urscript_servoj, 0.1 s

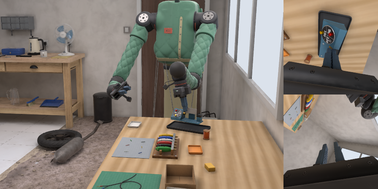R joints 29 17 -26 80 127 -21 -61, 981 -74 187, 72 66 23, -65 52 56, 20. L joints 43 -5 3 69 -20 -107 70, 968 247 104, 7 23 -97, -97 25 -1, 2. Torso joints 781. Camera 2703 566 585, -93 -30 -22, -31 95 0
servoj([0.5103, 0.2881, -0.4551, 1.4009, 2.2118, -0.3582, -1.0722]) # right
rq_move(209) # right
servoj([0.7514, -0.0901, 0.0521, 1.2080, -0.3494, -1.8592, 1.2226]) # left
rq_move(251) # left
set_torso([0.781])

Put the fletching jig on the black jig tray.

rq_move(208) # right
servoj([0.7468, -0.0918, 0.0636, 1.1997, -0.3736, -1.8611, 1.2780]) # left
rq_move(254) # left
